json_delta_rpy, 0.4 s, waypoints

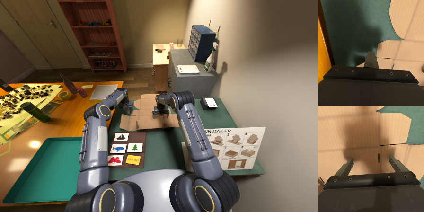R 605 -83 15, 0 0 -100, -2 -100 0, 110. L 678 203 33, -1 0 -100, -2 -100 0, 0. Base. Head -6 48. Camera 52 -8 781, 66 -7 -74, -10 -99 0

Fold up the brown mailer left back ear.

{"right": {"position": {"x": -0.7, "y": 0.3, "z": -5.6}, "rotation": {"roll": -1.0, "pitch": 0.0, "yaw": -0.3}}, "left": {"position": {"x": 1.1, "y": -11.8, "z": -23.1}, "rotation": {"roll": 0.0, "pitch": -1.2, "yaw": 0.4}}, "base": {"forward": 0.0, "left": 0.1, "turn_left": 0.0}, "head": {"pan": 0.2, "tilt": 0.0}}
